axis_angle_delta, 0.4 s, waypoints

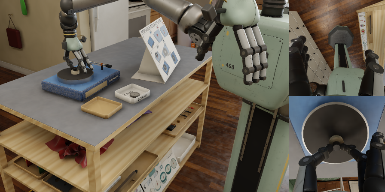R 427 -712 112, -2 4 -100, -48 88 5, 13, tips 0 -17 144, 23 84 143, 0 14 146, -23 78 145. L 394 115 379, 0 0 -100, 0 -100 0, 126, tips 0 76 145, 23 -74 147, 0 -74 147, -23 -74 147. Camera 860 457 573, -53 -72 -45, -82 58 3

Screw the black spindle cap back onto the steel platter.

right position: 0.0 0.0 -1.0; gripper: 0.1; thumb: 0.0 2.4 -1.2; index: 0.0 0.5 -0.3; middle: 0.0 -3.6 -2.2; ring: 0.0 0.0 0.0
left position: 0.0 0.0 0.0; rotation: -0.43 0.12 0.89 0.1
